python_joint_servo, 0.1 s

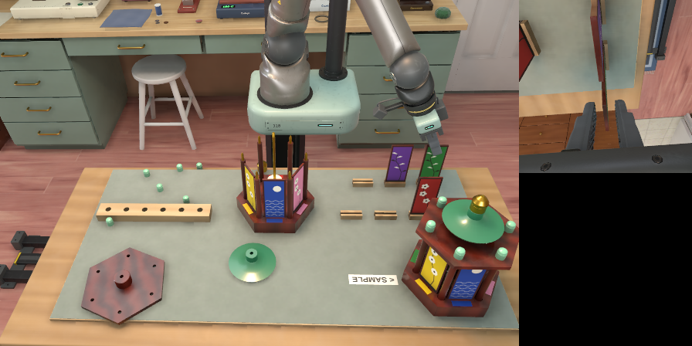R joints -20 19 22 124 30 25 104, 351 352 138, 0 42 -91, -100 -1 0, 21. Torso joints 519. Camera 1188 8 820, -74 -6 -67, -5 100 -4
arm.servo_j([-0.347, 0.330, 0.390, 2.168, 0.521, 0.430, 1.812])
arm.gripper.move(0.021)
torso.move(0.519)

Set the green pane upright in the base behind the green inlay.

arm.servo_j([-0.345, 0.341, 0.393, 2.172, 0.526, 0.415, 1.803])
